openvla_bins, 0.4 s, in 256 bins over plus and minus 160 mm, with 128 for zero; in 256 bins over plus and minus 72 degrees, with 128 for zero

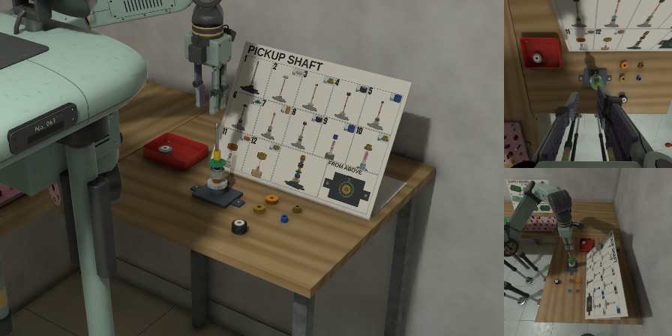R -91 -142 1771, -1 87 49, 83 28 -49, 31. Base. Camera 953, 1 -88 -48

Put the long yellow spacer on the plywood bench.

139 175 135 128 128 128 66 128 128 128
